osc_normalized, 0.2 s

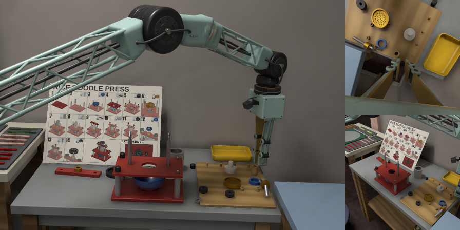R 1077 198 817, 0 0 -100, 17 99 0, 16. Camera 194 -965 1406, 40 87 -30, 91 -41 3

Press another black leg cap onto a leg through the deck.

[-0.157, -0.039, 0.173, 0.000, -0.005, -0.032, 0.91]
